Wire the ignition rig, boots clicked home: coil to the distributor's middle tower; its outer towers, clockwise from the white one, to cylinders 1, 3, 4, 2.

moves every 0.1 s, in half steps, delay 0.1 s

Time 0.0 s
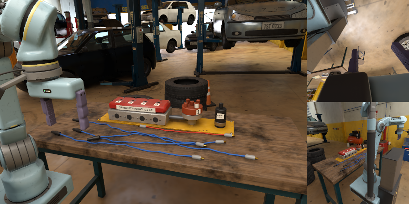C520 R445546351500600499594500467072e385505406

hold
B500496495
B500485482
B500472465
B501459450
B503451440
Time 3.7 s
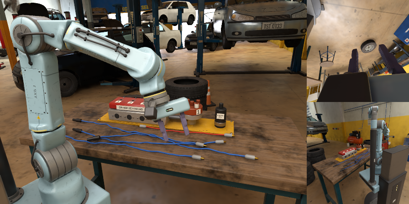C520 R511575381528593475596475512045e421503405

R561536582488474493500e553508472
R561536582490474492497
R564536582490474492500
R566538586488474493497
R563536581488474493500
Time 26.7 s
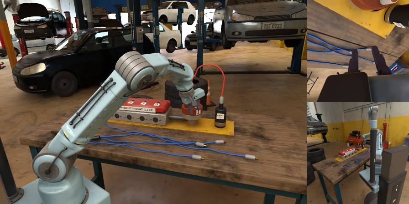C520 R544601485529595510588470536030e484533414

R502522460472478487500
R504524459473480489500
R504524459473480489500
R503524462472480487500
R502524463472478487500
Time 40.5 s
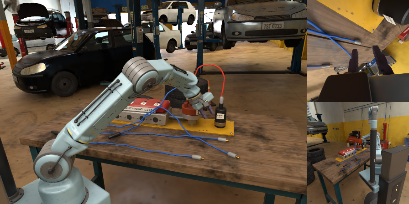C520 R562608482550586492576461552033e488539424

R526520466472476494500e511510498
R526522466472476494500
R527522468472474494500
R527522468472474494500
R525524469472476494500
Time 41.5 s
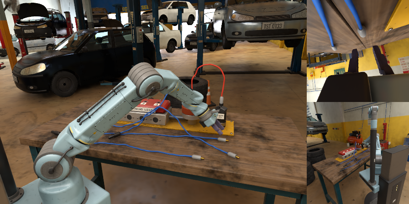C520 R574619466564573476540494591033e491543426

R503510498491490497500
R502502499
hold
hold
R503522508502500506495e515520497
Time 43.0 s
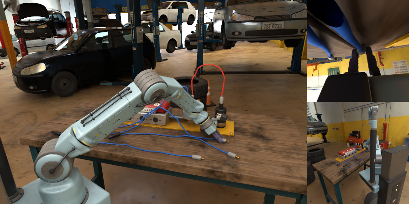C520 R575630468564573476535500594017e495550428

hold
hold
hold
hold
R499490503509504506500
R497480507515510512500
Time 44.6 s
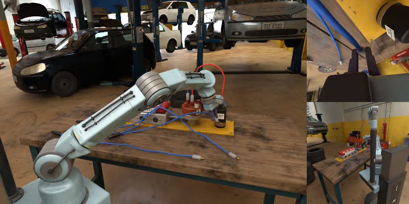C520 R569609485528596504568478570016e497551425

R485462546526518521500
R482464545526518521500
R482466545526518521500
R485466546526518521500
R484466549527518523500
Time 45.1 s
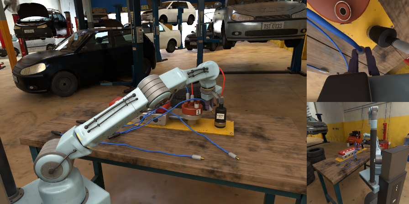C520 R564599497511596525583477551016e498555429

R484466549526520521500
R484468549526520521500
R484468552528518520500
R484472552528518520500
R484476552526518521500
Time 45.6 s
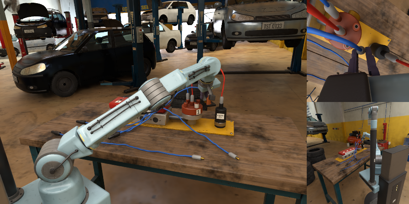C520 R560590511499588548594484530016e498559435

R485480550527520523500
R488486547528518520500
R490494535524516518500
R495502525517512515500
R499502513510508508500
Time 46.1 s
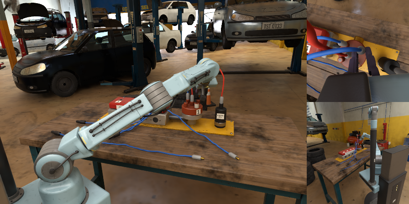C520 R556587524494572569599498511016e501562434

hold
hold
hold
hold
hold
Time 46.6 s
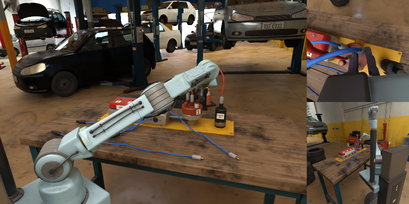C520 R556587524494571570600499509016e501562433

R497512499
R494520499e510506486
R497518499
R498510501
R498508501
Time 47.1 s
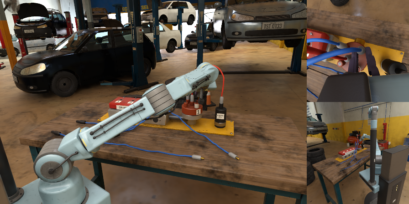C520 R556590524494571570600499510016e502563430

R500508500
R502508499
R500508500
hold
R500504500498500501500
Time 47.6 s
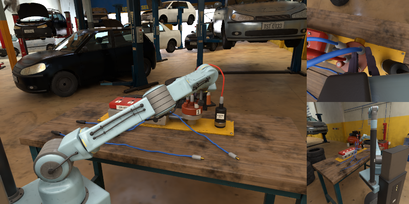C520 R556592524494571570600499510016e502564430

hold
hold
R500510500
R500516500
R500520500
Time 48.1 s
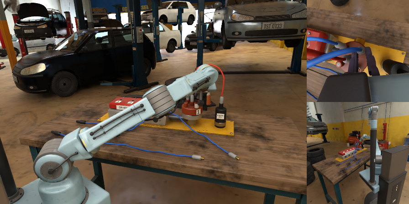C520 R556593524494571570600499509016e503564429

R500522500
R500528500
R500532500
R500526500
hold
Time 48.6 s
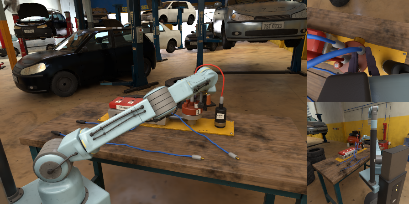C520 R556594524495570571600498509016e503565428

R500518500
R500510500
R500504500
R500498500
hold
hold
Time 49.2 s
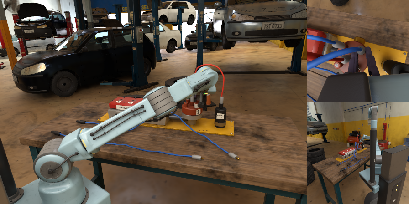C520 R556594524494571570600499510016e503565429

hold
hold
R499498498500500500510
R499498498500500500504
hold
hold
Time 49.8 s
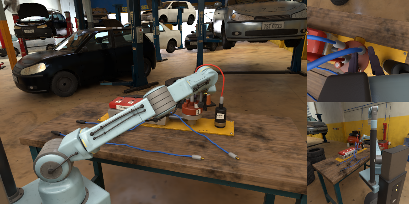C520 R555594524494571570600499510020e503564429

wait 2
R498500501
R494500499500500500503
R495500496
R500498493
R502492484
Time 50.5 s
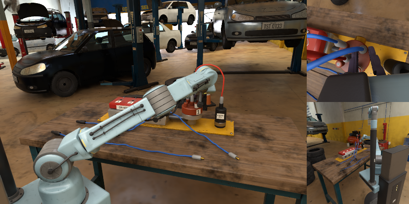C520 R555594523494571570600499510023e503563428

R503486472
R504488466491498497500
R505494468479496494503
R506498458473494492500
R509502441467492490504
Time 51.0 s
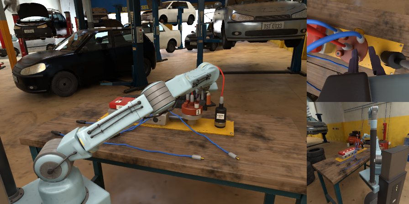C520 R556591514495580560599497512026e501558426

R514508431465492490500
R515514428465492490500
R517518421465492490500
R517520421463492488503
R516522422463494488500
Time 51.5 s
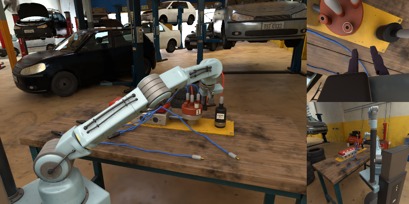C520 R560594496499594534598493520029e498554426

R516524422465494490500e494486487
R517524424465492490500e497490488
R518526426465492490500e494490492
R515526425463492488500
R516528427466492489504
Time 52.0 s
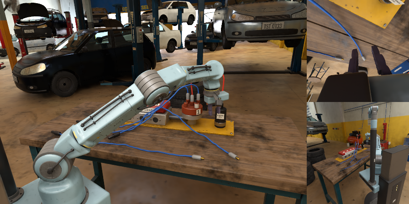C520 R564601472509600498595492530030e496549423

R516530427466492489500
R516530427465494490500
R516530427463494488500
R517532428465492490500
R516534430465492490500
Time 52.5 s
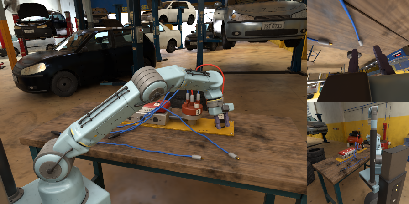C520 R569609452520592466592494539034e494546422

R515536432466494489500
R512538439466494489500e504508502
R512536449466492489500e506512508
R508532466470494491500e505514516
R504526481477496494500
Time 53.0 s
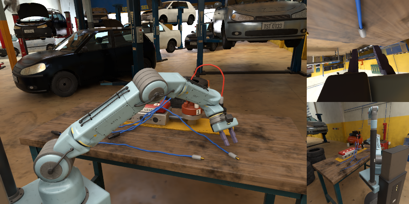C520 R572619437531575441589499545034e495548423

R502516492488496496500
R501504497496498498500
hold
hold
hold
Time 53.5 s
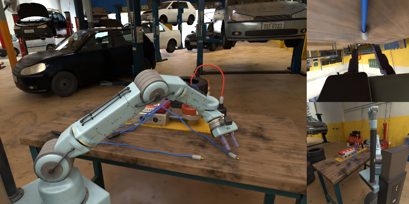C520 R573621436533571437588500547034e496549425

hold
R508524504503498501494
R513544508504494502493
R510546508
R504530502
R500516500
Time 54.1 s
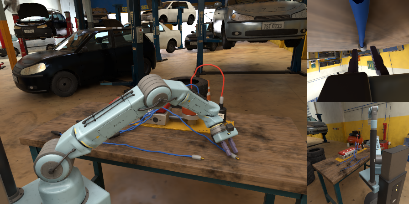C520 R575629437534572439587500549027e499555426

R500504500
hold
R501500502502500499473
hold
hold
hold
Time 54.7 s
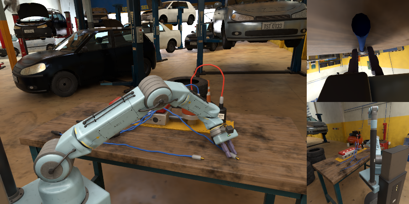C520 R575630437534572440587500549016e499555425

hold
hold
hold
hold
R498488504508502502500
R493474512518506505500
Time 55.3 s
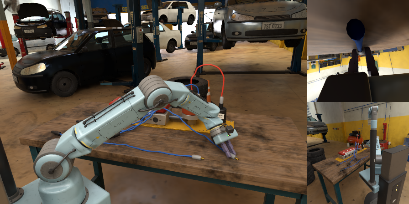C520 R575630437534572440587500549015e499555425

R488462522527510504500
R481460537531512503500
R473454547532514505500
R470454553533514507500e490478481
R471456558533512507500e491482479
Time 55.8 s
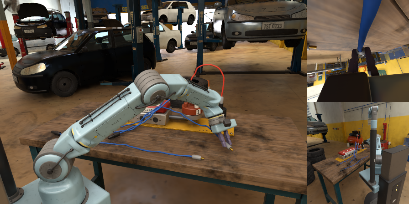C520 R570620445527586457591492540015e496548421

R469458559533514507500
R467458563534514504500
R467460563534514504500
R468462560533512507500
R467464563533512507500
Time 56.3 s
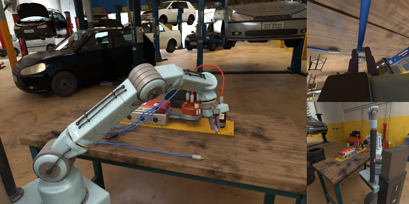C520 R562609461519597483596486524015e493543417

R467464563534514504500
R468464564534514504500e496492483
R468466564533512507500
R468466564533512507500
R468466567534512504500
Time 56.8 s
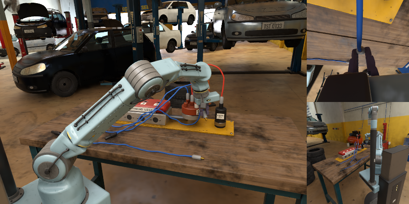C520 R552598481513598515599486506015e490539413

R468468567534514504500
R469468566533514507500
R469470566533512507500
R469474569534512504500e503502491
R470476568534512504500e504504492
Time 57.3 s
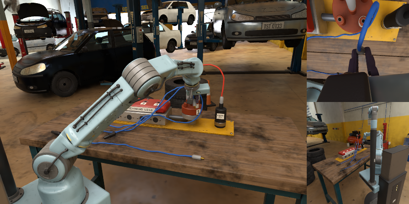C520 R544590499513589543599491489015e489538411

R475480564534514504500e504504495
R478486558532514505500
R487494545528510506500
R495502532521508503500
R499504517513504501500
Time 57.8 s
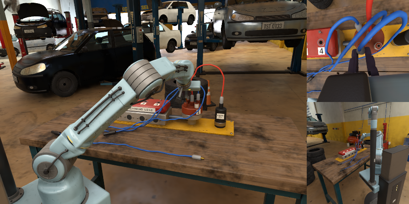C520 R538586514516575564597499477015e490539410

hold
hold
hold
hold
hold
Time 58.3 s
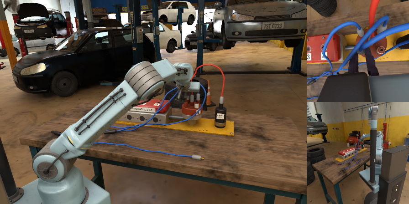C520 R538587516516572568597501476015e491540410

hold
hold
R500510500503500498500
R499518503506500494500
R501516502
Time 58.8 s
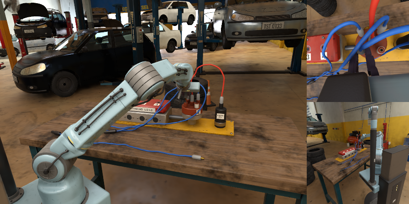C520 R538587516517571568597500476015e491540410

R500510500
R499508498
R500506500
R500506500
R500508500
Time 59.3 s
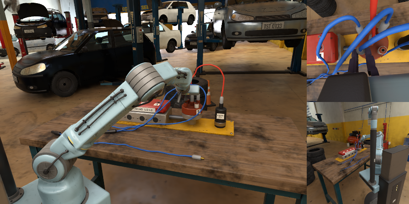C520 R538591516518570569597499476015e492541409

hold
hold
hold
R500510500
R500516500
R500522500
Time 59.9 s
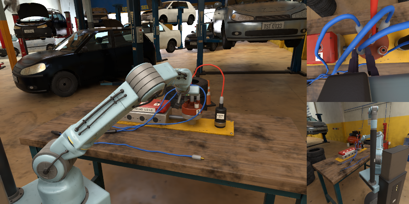C520 R538592516519569570597498476015e492541409

R500522500
R500528500
R501532502
R501526502
hold
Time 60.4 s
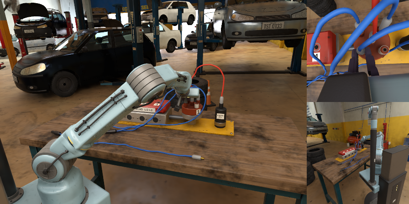C520 R538594516519568571597498476015e493542409

R501518502
R501510502
R500504500
R500498500
hold
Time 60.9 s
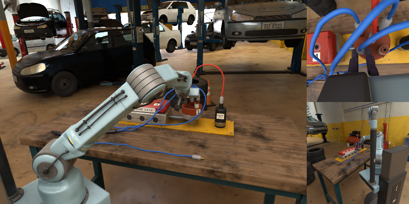C520 R538594516519569570597499476015e493542409

hold
R500498500
hold
R500498500500500500510
R500498500500500500505
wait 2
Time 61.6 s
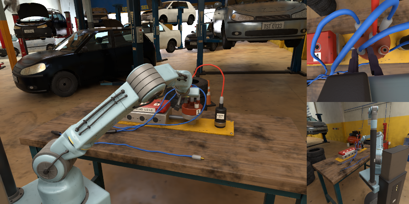C520 R538593516518570570597499476020e493542409

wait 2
R496500501
R494500502500500500503
R494500499
R497498492
R495492482
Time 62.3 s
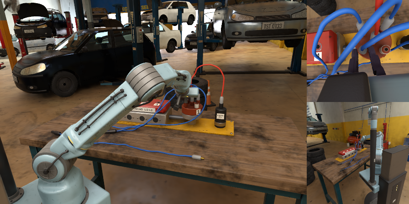C520 R537593516518570570597499476023e492541409

R493488476
R494490473493496497500
R495492474486488493500
R495498467478484488500
R497502456474482486503
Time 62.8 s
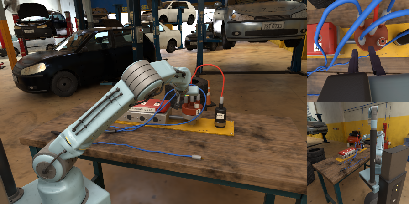C520 R536591508517575564598492483023e489537405

R497506449473480484500
R499510443471478485503
R500512442471480485500
R500514442473480484500e487488484
R500516442474480486500
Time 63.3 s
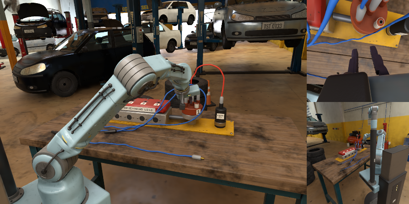C520 R535594493518587545597477506027e485533401

R501516444472480487500
R500516445471480485503
R501518444471480485500
R503520443471480485500
R502520446473480484500
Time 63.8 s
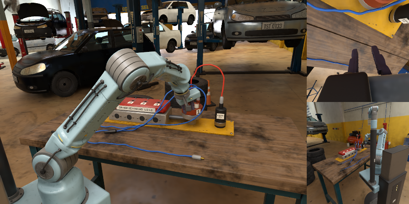C520 R535598479523594527591470529030e481529399

R501520444473480484500
R503520443471480485503
R504522445471480485500
R503522447472480487500
R503522447474480486500
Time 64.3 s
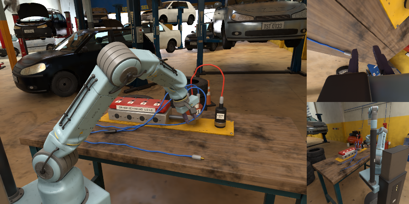C520 R536603463533594506578469554033e475525399

R502522446473480484500e486488497
R502522446471480485500e486490500
R505524446471480485500e487490506
R503526450473480484500
R503526450474480486500
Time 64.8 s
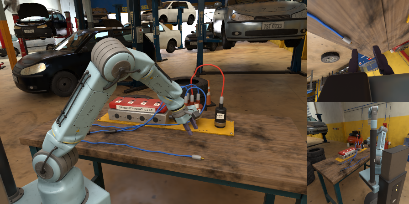C520 R537610448546588489562477575033e471521399

R503528450472480487500
R504530452473480484500
R504530459473480484500
R504528466474480486500
R502524477478484488500
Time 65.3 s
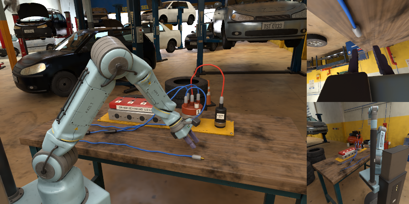C520 R538618435561576477542493591033e471521403

R500520486482488491500
R501512494489492495500
R502504499496498498500
R500500500
hold
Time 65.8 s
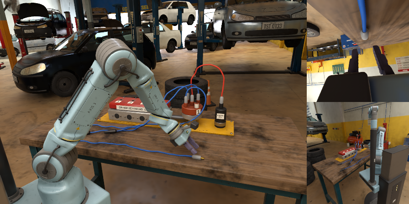C520 R538621433566570475536500593033e472522405

R500502500500500500496
R503518505
R508532512500502500497e532526505
R507532510e532526505
R503526505e522520505
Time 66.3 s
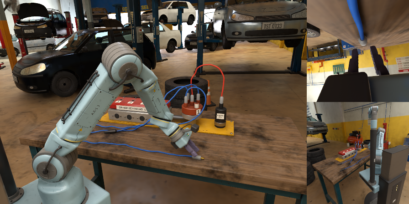C520 R539626435566570474537500593027e478526406

R499522503e517516503
R500520500
R500512500
hold
hold
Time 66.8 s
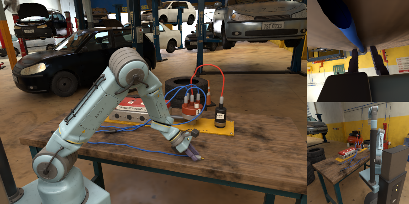C520 R539630435566570474537500593027e481529407

R499500498500500500472
hold
hold
hold
hold
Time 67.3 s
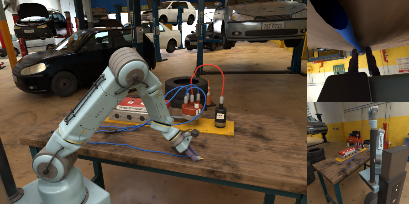C520 R539630435566570474537500593017e481529406

hold
hold
hold
R501490504508506504500
R501480509514512507500
R501470516521516510500
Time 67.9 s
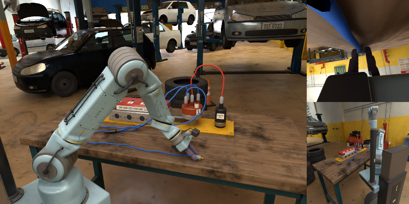C520 R539629436564573475540497592016e480528406

R503466527526518514500
R504462536527520516500
R504460543527520516500
R505462547527520516500e502502484
R506464549528520513500e509506484
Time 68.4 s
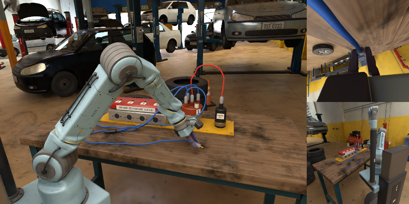C520 R540618446548586485559481579016e476525401

R509466549528520513500
R507464551527520516500
R507466551527520516500
R507468551526520514500
R508468552526520514500
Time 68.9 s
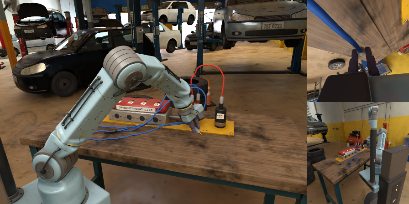C520 R542610458536593499574472561016e479527399

R508470552529520515500
R508470552529520515500
R508470552526520514500
R508470555526520514500e522524505
R508470555527520516500
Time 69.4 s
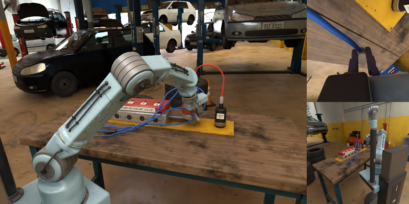C520 R545601473525595518587470538016e484532400

R509472554529520515500
R509472557529520515500
R510472556526522514500
R510474556526522514500
R510474558529520515500
